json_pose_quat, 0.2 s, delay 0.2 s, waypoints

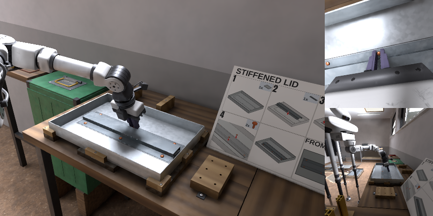R 704 74 37, 35 8 -93, 22 -98 0, 10. Base. Camera 188 -538 540, 65 60 -47, 70 -72 5
{"arm": {"position": [0.704, 0.074, 0.037], "rotation": [0.019, -0.977, -0.109, -0.183], "gripper": 0.010}, "base": [0.000, 0.000, 0.000]}

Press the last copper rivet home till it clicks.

{"arm": {"position": [0.706, 0.073, 0.043], "rotation": [0.017, -0.977, -0.111, -0.179], "gripper": 0.016}}
